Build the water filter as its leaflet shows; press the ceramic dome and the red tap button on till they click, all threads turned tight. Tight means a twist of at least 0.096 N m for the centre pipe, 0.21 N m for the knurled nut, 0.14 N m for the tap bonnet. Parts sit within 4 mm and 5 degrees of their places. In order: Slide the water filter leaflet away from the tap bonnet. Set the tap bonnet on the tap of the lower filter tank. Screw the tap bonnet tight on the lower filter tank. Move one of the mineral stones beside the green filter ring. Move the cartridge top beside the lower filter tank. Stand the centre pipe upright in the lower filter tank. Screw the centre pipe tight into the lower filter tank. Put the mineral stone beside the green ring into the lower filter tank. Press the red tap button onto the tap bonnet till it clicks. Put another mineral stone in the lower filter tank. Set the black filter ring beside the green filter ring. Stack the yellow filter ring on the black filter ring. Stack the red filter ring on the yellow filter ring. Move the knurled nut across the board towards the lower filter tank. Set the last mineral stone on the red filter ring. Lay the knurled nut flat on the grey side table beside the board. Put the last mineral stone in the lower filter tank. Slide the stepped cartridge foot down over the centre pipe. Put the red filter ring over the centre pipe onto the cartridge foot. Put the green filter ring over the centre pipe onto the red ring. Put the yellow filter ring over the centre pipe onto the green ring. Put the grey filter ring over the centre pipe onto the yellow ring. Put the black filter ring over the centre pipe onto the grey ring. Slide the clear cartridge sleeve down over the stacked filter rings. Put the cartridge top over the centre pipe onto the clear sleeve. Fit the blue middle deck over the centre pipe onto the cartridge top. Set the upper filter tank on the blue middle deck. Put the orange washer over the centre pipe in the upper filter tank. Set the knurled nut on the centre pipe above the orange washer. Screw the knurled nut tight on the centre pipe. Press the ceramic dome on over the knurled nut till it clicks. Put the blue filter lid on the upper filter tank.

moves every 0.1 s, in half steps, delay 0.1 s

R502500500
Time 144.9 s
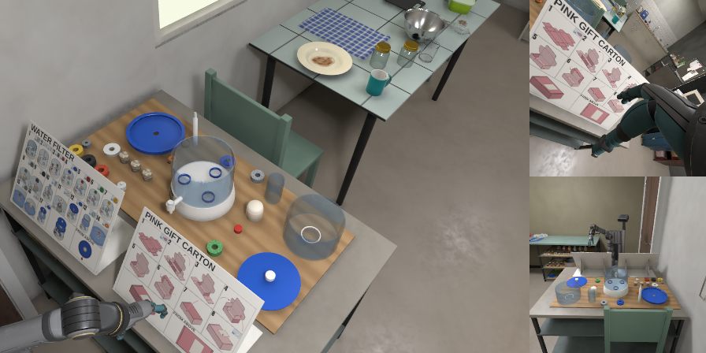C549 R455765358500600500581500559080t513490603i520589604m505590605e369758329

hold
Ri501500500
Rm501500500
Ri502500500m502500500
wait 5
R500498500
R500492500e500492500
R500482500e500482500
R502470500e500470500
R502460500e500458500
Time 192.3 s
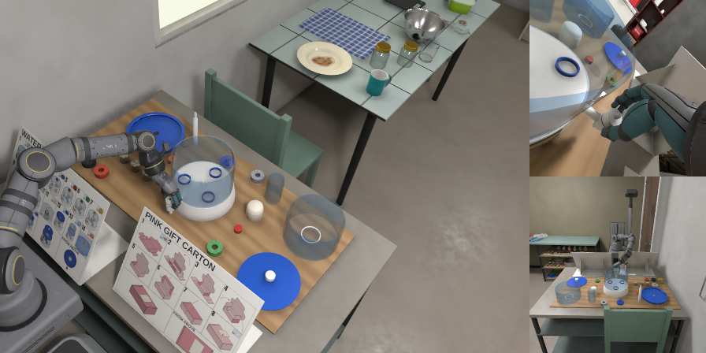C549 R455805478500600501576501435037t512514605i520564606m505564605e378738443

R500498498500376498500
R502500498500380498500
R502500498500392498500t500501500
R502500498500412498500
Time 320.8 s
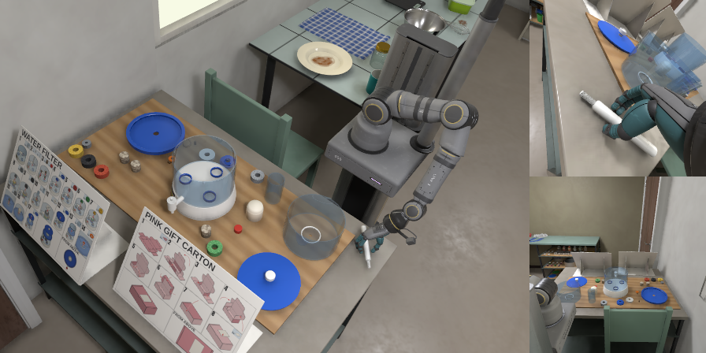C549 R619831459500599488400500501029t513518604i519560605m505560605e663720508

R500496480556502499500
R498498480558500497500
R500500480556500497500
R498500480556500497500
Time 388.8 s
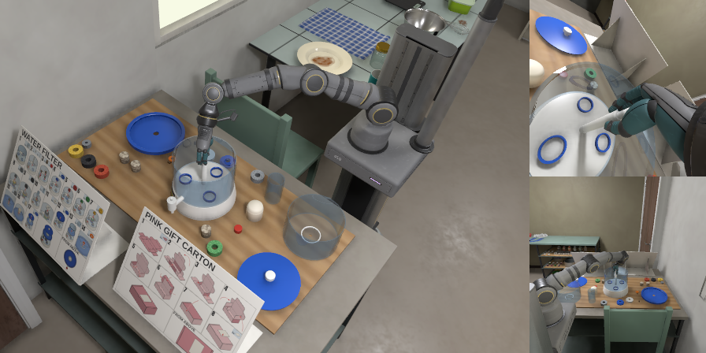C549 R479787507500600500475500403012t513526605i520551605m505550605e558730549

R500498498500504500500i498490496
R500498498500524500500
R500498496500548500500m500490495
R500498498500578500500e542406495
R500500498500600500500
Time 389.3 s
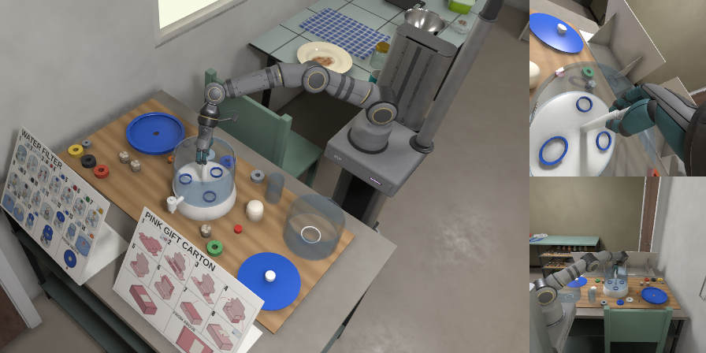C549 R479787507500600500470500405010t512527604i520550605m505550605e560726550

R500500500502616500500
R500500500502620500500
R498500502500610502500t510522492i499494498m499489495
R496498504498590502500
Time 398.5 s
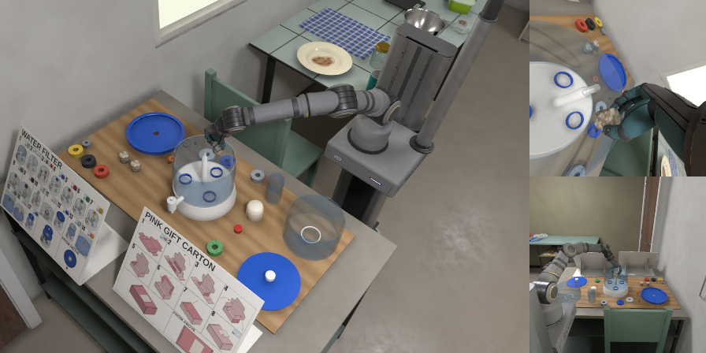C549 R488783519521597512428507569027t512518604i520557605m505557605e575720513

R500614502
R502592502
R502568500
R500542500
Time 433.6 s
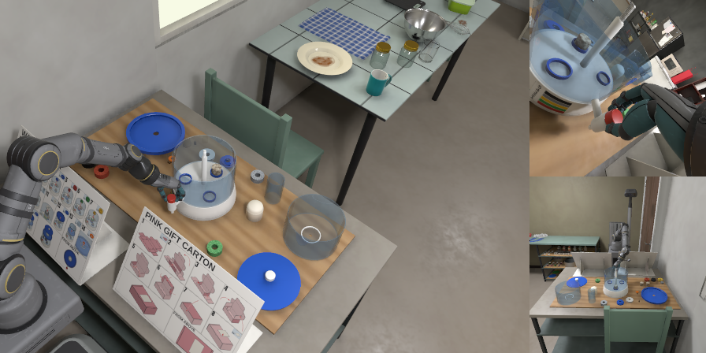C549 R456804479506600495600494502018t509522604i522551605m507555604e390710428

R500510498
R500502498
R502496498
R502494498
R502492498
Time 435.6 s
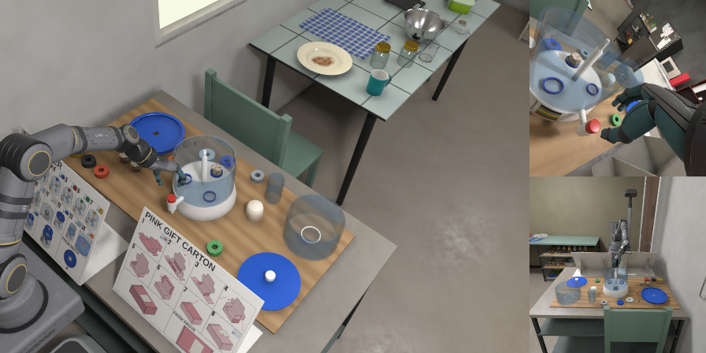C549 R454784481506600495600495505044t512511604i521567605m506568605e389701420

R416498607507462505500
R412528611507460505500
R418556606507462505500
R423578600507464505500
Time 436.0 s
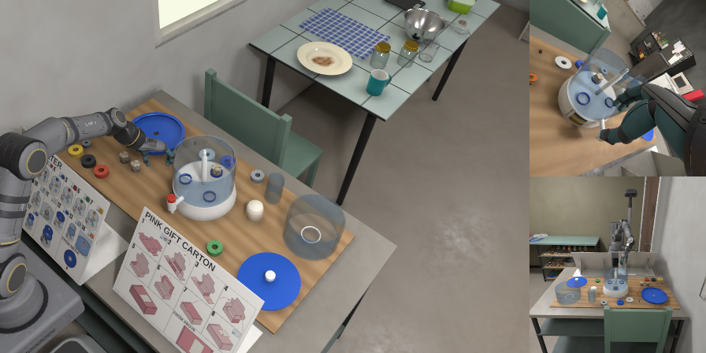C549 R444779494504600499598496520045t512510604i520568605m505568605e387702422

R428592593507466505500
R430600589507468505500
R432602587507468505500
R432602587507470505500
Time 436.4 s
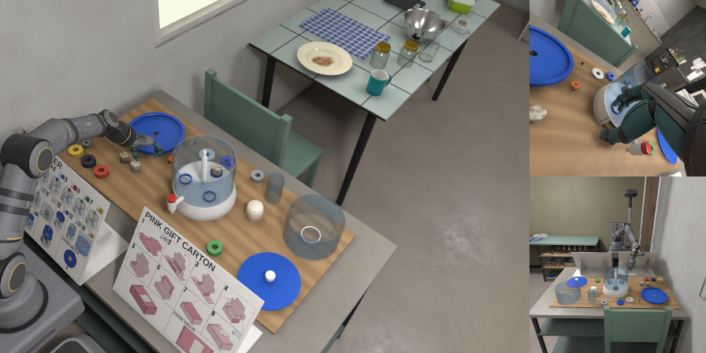C549 R430793511501600502591498540045t512510604i520568605m505568605e386711430

R439594578505472505500
R446584569505476505500
R458566553504480504500
R470548540502484504500
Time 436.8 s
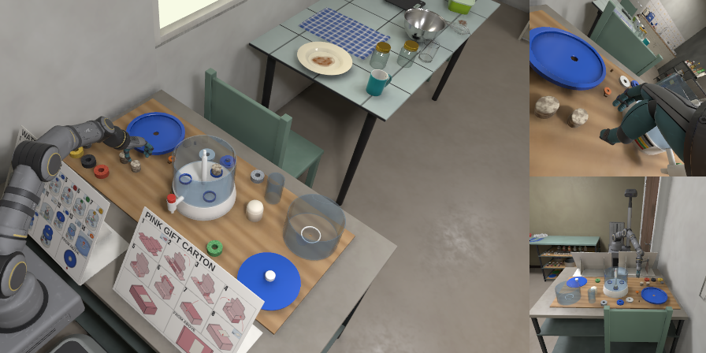C549 R420808524498600505584499554045t512510604i520568605m505568605e385725438

R481530524502490502500
hold
hold
hold
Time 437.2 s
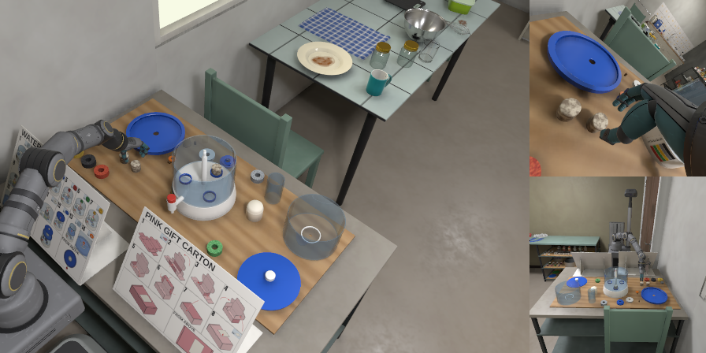C549 R416814530496600505580500559045t512510604i520568605m505568605e385733440

hold
R504508500
R504520502
R504532504
R504538504
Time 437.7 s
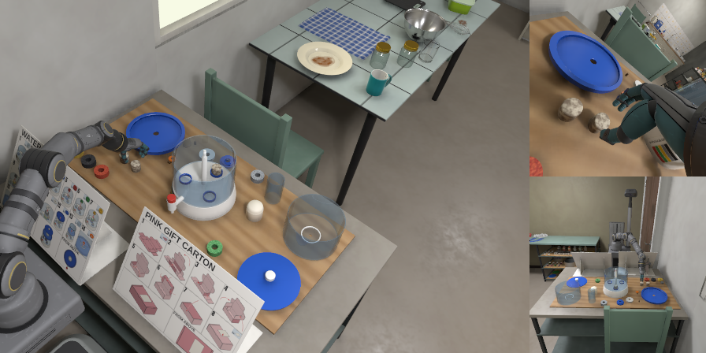C549 R416816530496600506580500560045t512510604i520568605m505568605e385734440

R502542502
R502540500
R502530500
hold
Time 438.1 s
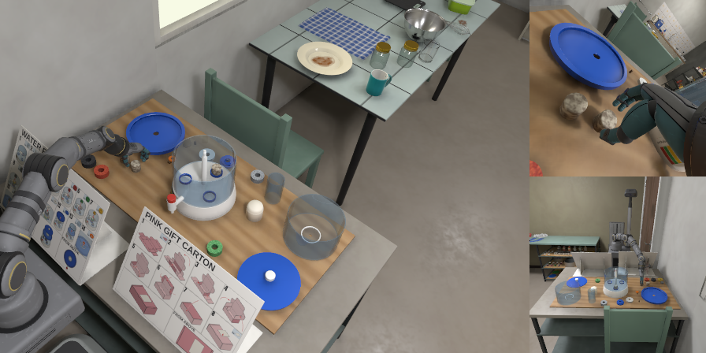C549 R416822531496600506580500560045t512510604i520568605m505568605e386739442

hold
hold
hold
Rt500504500i500497500m500498500
R500498498500500502500t500506500i500495500m500495500
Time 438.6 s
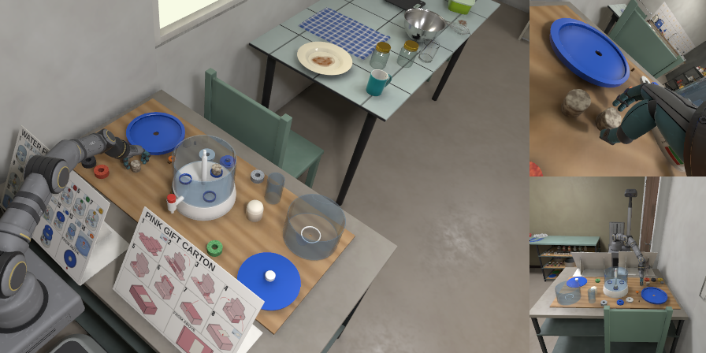C549 R417824531496600506580499560045t512510604i520568605m505568605e386741442

Ri500495500
Rt500504500i500495500m500495500
Rt500504500i500495500m500496500
Ri500495500m500496500
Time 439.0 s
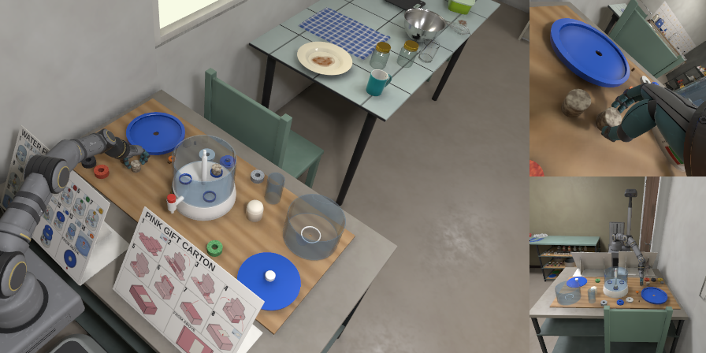C549 R416824531496600506580500560035t512516604i520563605m505563605e386741442

R502500500t500504500i500495500m500496500
Rt500499500i500499500m500496500
Rm500498500
Rt501506499i499496499
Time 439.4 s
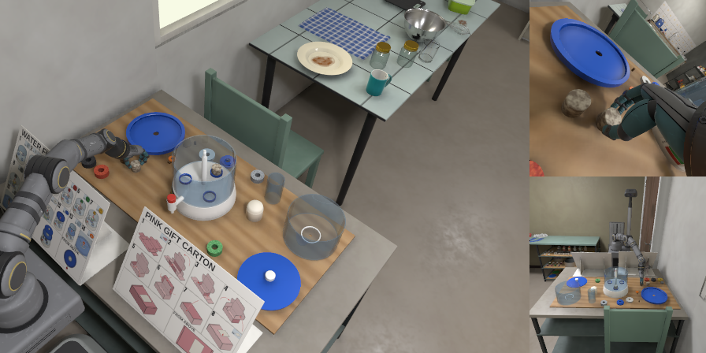C549 R416824531496600506580500560029t512517605i520559606m505559605e386741442

Rt501514497i499493498m500497498
hold
Ri499493499m500496499
hold
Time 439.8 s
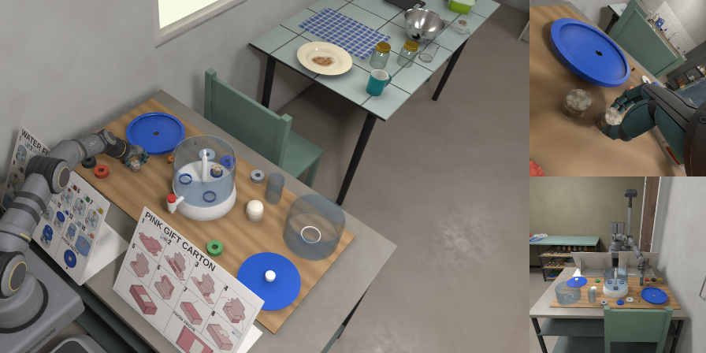C549 R416824531496600506580500560027t512518604i520558605m505558604e386741442

Rt501512498m500495499
Ri499492498
Rt501513498
hold
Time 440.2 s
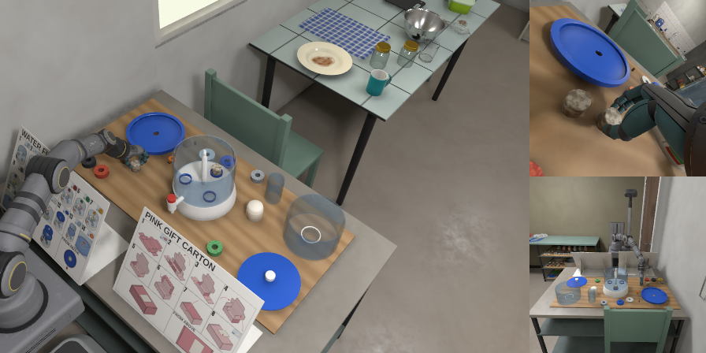C549 R417824531496600506580500560027t512518604i520558606m505558605e386741442

Rt502514497m500495498
R502494498
R502478498i499492498
R507456495500498500500t501515496
R523428489502490500500m500494498
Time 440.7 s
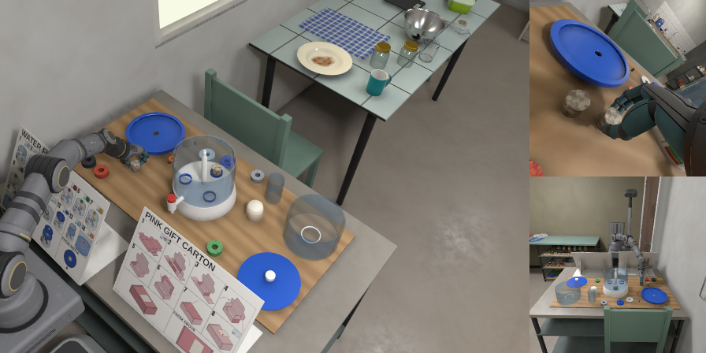C549 R417823531496600506580500560027t513518604i520558606m505558605e386740442

R542406481500482500500i499491498
R561390473500474500500t502516496e559408457
R573382467500470502500
R578378465500466502500
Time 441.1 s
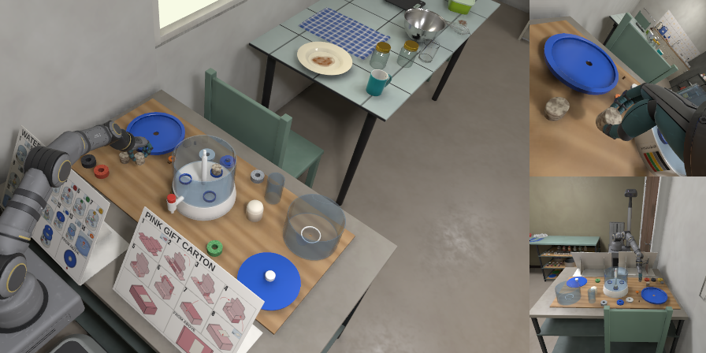C549 R423809528495600506574500567027t512519604i521558606m505558605e390729438

R582374464500464502500
R582374464500464502500
R584374462500464502500
R586376462500464502500
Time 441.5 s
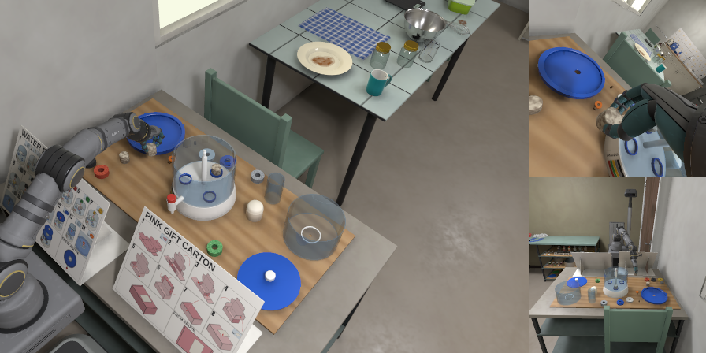C549 R435790522493600505561501579027t512519604i521558606m505558605e402718428

R590384459500462502500
R603412456500456502500
R615450450500450502500
R609508453500452502500
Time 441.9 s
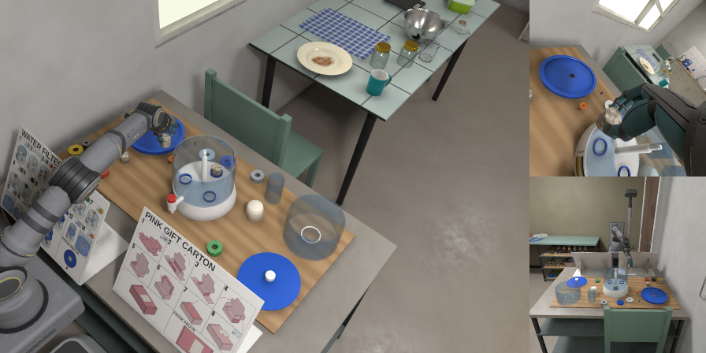C549 R449774516492600503543501590027t512519604i521558606m505558605e413716419

R590560461500462502500
R555606473500476500500
R528630485
R509632493
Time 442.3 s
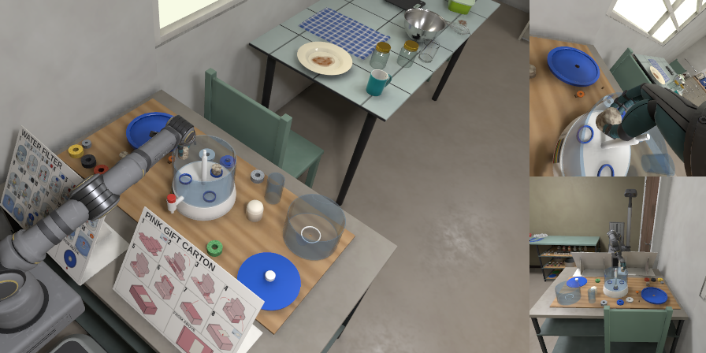C549 R462782510490600501525502597027t512519604i521558606m505558605e423727416

R502620498
R500594498
R500570498
R500542498
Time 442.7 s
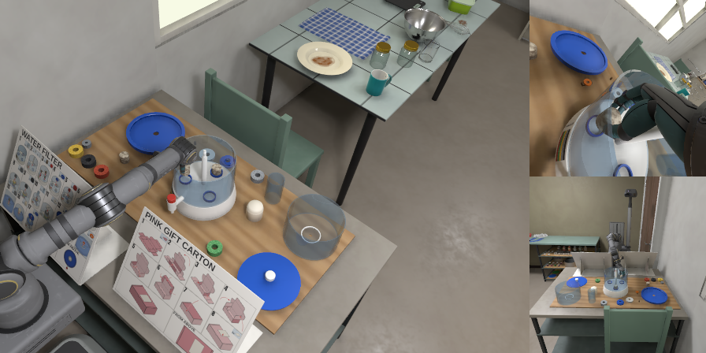C549 R463801510491600501523502597027t512519604i521558606m505558605e425736417

hold
hold
hold
hold
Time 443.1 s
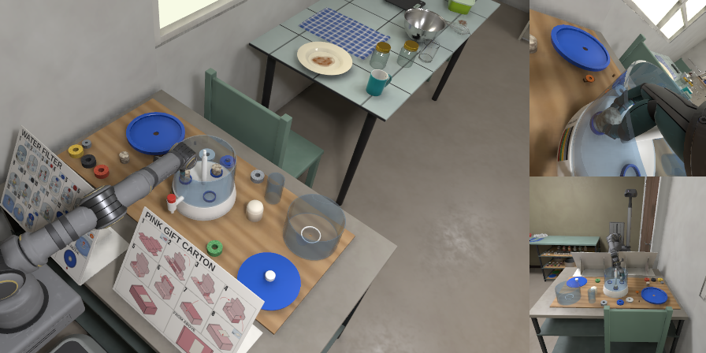C549 R463805509491600501524501597027t512519604i521558606m505558605e425738417

R500502502502500500500
R502508502
R502512504
R502512504
R500514502
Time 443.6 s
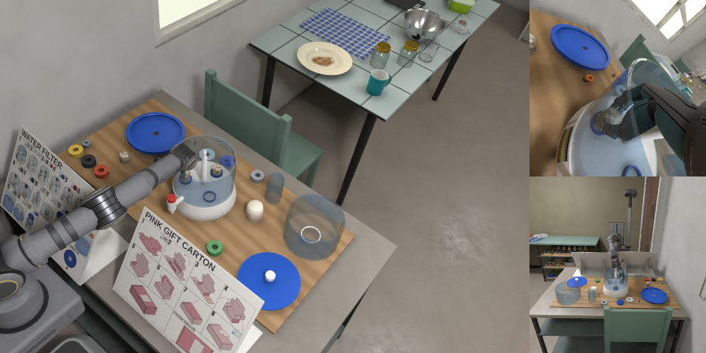C549 R463806510491600501524501597027t512519604i521558606m505558605e426739418

R500514500
R500514500
R500514500
R500510500
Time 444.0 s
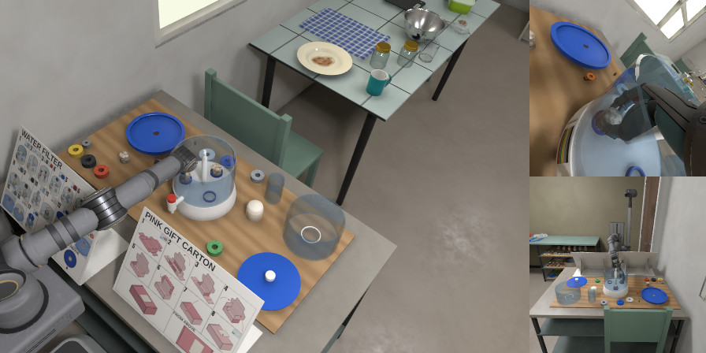C549 R463808510491600501524501597027t512519604i521558606m505558605e425741418

hold
hold
Rt502512497i499493498m500495499
R502500498500502502500t501504500i499497500m500498500
Rt500499500i500501500m500501500
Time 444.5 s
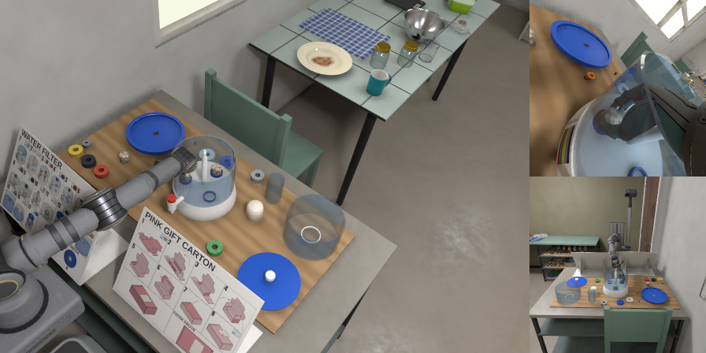C549 R463809510491600502524501597027t512519604i521558606m505558605e425742418

R500496498t500499500i500501500m500501500
R500480498500500500500t500498500i500502500m500502500
R500458498t500498500i500502500m500502500
R500428498500498498500t500495500i500507500m500506500
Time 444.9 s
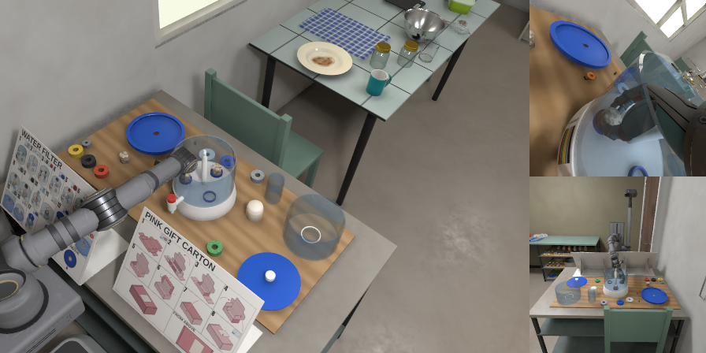C549 R463809510490600502524501597031t512517605i521560606m506560605e425741418

R500404498t500490500i500511500m500511500
R498382498500496500500t500487500i499514499m500514500e494448487
R494370497500492498500e494448487
R475378495499476494500t500495500
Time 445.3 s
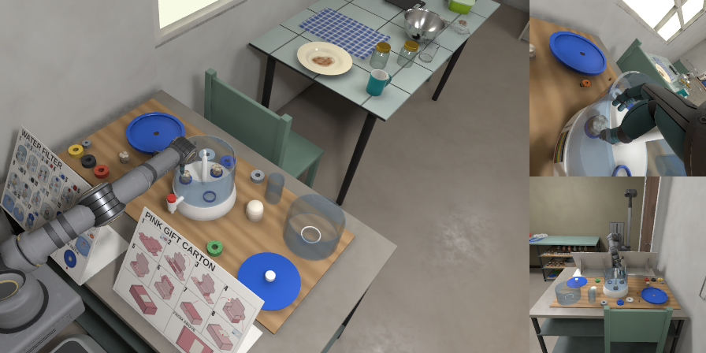C549 R463799510491600502524501597046t512510605i521569606m506568605e425734417

R453394495499458490500
R433430494500438486500
R423462493500428484500
R425490493502430484500
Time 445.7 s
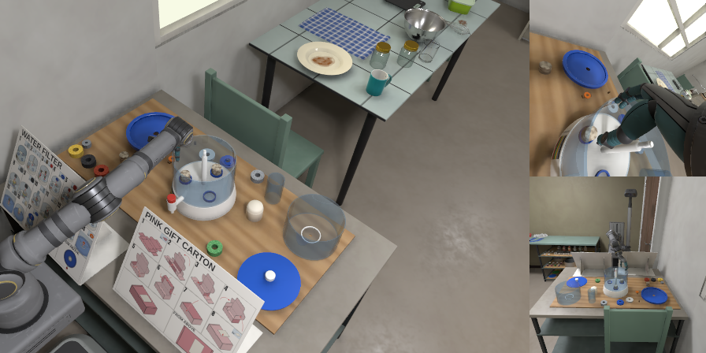C549 R457779509495600500506500600061t512503605i520576605m506576605e424727414

R431506492502436486500
R445514494505450487500
R459514495503462492500
R475510497502476496500
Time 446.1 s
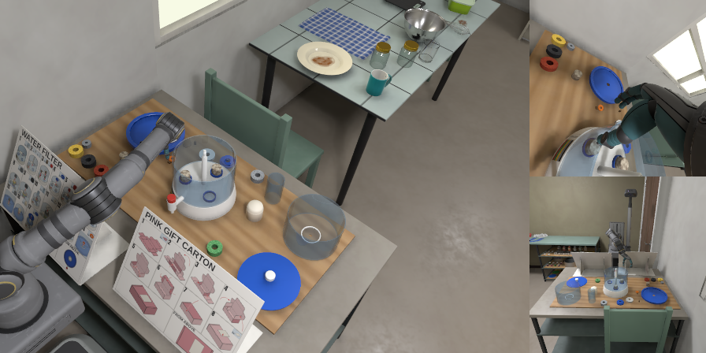C549 R447779509504600501471500596061t512503605i520576605m506576605e425725412

hold
hold
R500500498500498500500
hold
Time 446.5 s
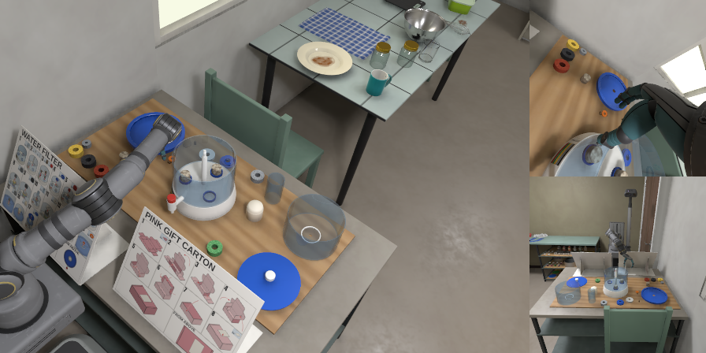C549 R444780508506600502461500592061t512503605i520576605m506576605e425726412

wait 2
R500498500
B500500499
hold
B500507499
B499520500
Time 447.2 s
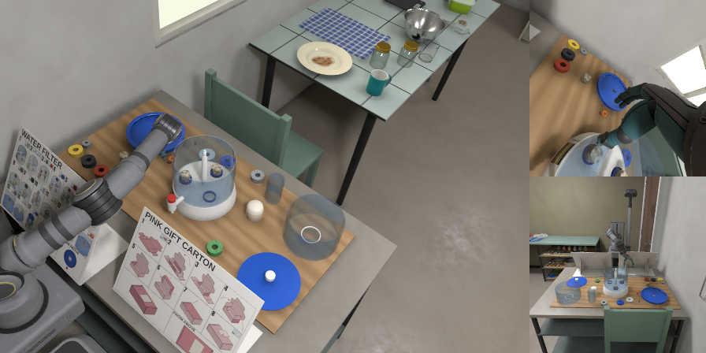C549 R444780508506600502461500592061t512503605i520576605m506576605e425726412

B497536500
B496549500
B495558500
B495561500
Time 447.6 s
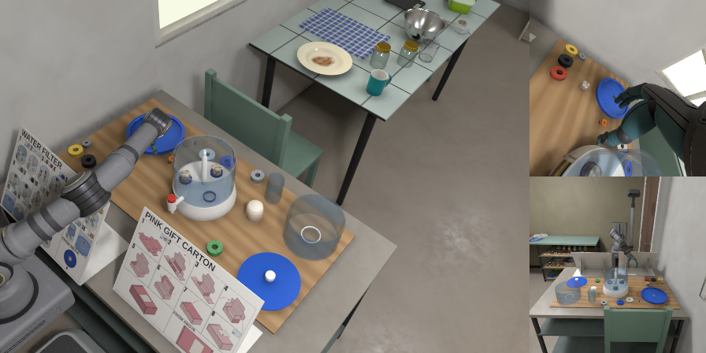C549 R434780515506600502461500592061t512503605i520576605m506576605e415726419

B495559500
B496553500
B497542500
B498528500
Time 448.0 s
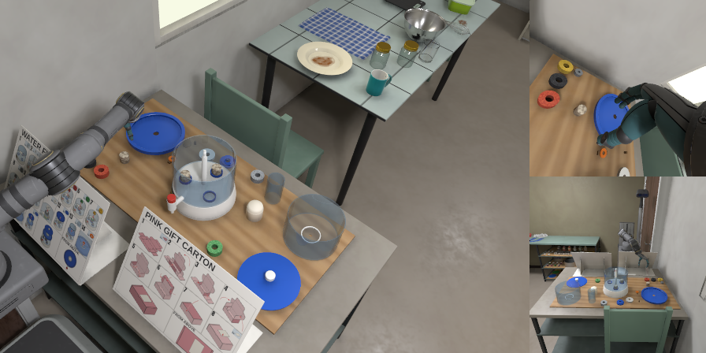C549 R415780527506600502461501592061t512503605i520576605m506576605e395726432

B499512500
hold
hold
hold
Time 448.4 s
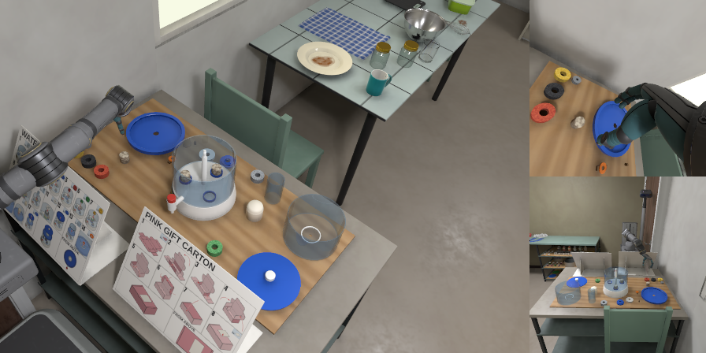C549 R407780533506600502461500592061t512503605i520576605m506576605e389726436

hold
hold
hold
hold
B505500500
